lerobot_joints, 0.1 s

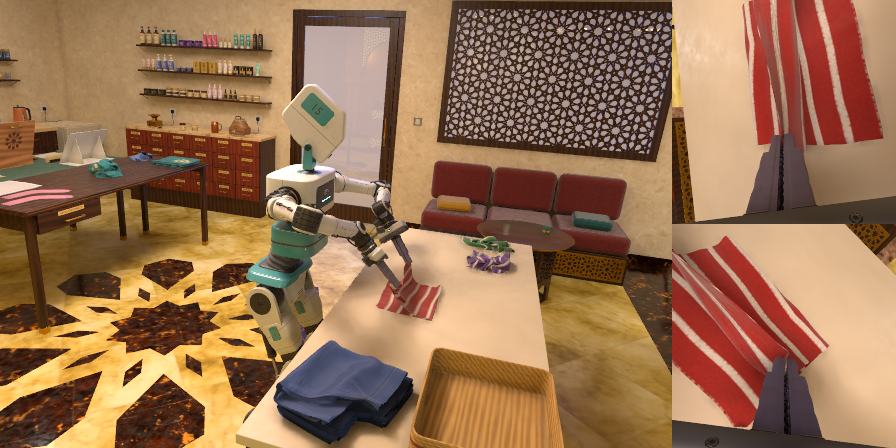R joints 103 50 -119 129 -137 56 -124, 497 -151 104, 61 19 -77, 57 -78 27, 2. L joints 74 47 -87 127 40 -69 -8, 494 98 104, 60 -25 -76, -78 -1 -62, 2. Torso joints 346. Base. Camera 805 -1822 857, -30 90 -30, 94 33 5
{"right_j1.pos": 103.0, "right_j2.pos": 50.4, "right_j3.pos": -119.2, "right_j4.pos": 128.7, "right_j5.pos": -137.5, "right_j6.pos": 55.9, "right_j7.pos": -124.4, "right_grip.pos": 2, "left_j1.pos": 74.0, "left_j2.pos": 47.2, "left_j3.pos": -87.4, "left_j4.pos": 127.1, "left_j5.pos": 39.8, "left_j6.pos": -68.6, "left_j7.pos": -7.7, "left_grip.pos": 2, "t1.pos": 345.7, "forward.pos": 0.0, "left.pos": 0.0, "turn_left.pos": 0.0}

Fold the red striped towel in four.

{"right_j1.pos": 99.2, "right_j2.pos": 51.0, "right_j3.pos": -120.3, "right_j4.pos": 131.1, "right_j5.pos": -145.5, "right_j6.pos": 57.5, "right_j7.pos": -120.7, "right_grip.pos": 2, "left_j1.pos": 70.4, "left_j2.pos": 47.8, "left_j3.pos": -89.2, "left_j4.pos": 129.4, "left_j5.pos": 32.5, "left_j6.pos": -68.6, "left_j7.pos": -4.7, "left_grip.pos": 2, "t1.pos": 345.7, "forward.pos": 0.0, "left.pos": 0.0, "turn_left.pos": 0.0}
